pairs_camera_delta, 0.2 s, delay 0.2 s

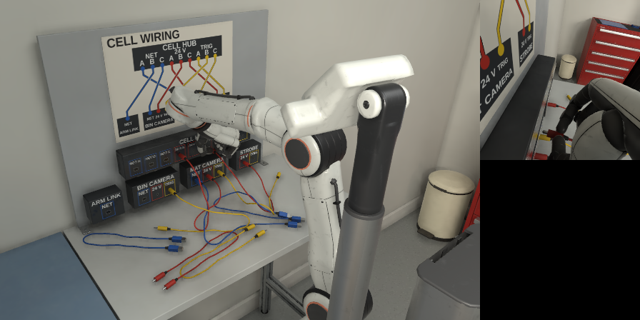R -84 -22 1341, -20 64 74, 89 -20 41, 0, tips 25 52 155, 27 78 156, 9 65 87, -14 62 78, -32 60 71. Base. Camera 772, 1 -88 -47

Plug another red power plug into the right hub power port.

position x=+0 y=+1 z=-1 thumb thumb_x=+1 thumb_y=+12 thumb_z=-6 index index_x=+1 index_y=-11 index_z=-5 middle middle_x=+0 middle_y=-1 middle_z=+1 ring ring_x=+0 ring_y=+0 ring_z=+0 little little_x=+1 little_y=-1 little_z=+1 | base forward=+0 left=+0 turn_left=+0.0
